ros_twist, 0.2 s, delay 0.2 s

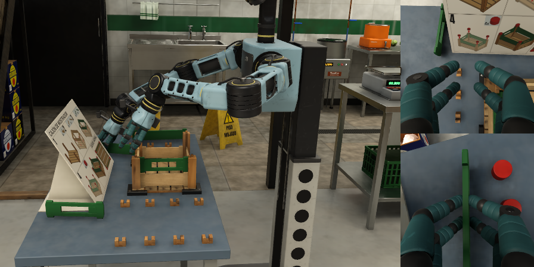R 677 -219 36, 48 -14 -87, -27 -96 0, 1, tips 19 -10 128, 19 7 128, -19 8 128, -19 -9 129. L 543 250 200, 50 1 -86, 1 -100 0, 21, tips 19 18 131, 19 -19 131, -19 -19 131, -19 18 131. Base. Camera 460 1591 665, -11 -95 -30, -99 10 2

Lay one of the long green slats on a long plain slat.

right_twist: {linear: {x: 0.000, y: -0.001, z: 0.072}, angular: {x: 0.00, y: 0.00, z: 0.00}}
right_gripper: {position: 0.000}
right_thumb: {thumb_x: 0.000, thumb_y: 0.000, thumb_z: 0.000}
right_index: {index_x: 0.000, index_y: 0.000, index_z: 0.000}
right_middle: {middle_x: 0.000, middle_y: 0.000, middle_z: 0.000}
right_ring: {ring_x: 0.000, ring_y: 0.000, ring_z: 0.000}
left_twist: {linear: {x: 0.000, y: 0.000, z: 0.000}, angular: {x: 0.00, y: 0.00, z: 0.00}}
left_gripper: {position: 0.021}
left_thumb: {thumb_x: 0.000, thumb_y: 0.000, thumb_z: 0.000}
left_index: {index_x: 0.000, index_y: 0.000, index_z: 0.000}
left_middle: {middle_x: 0.000, middle_y: 0.000, middle_z: 0.000}
left_ring: {ring_x: 0.000, ring_y: 0.000, ring_z: 0.000}
cmd_vel: {linear: {x: 0.000, y: 0.000}, angular: {z: 0.00}}
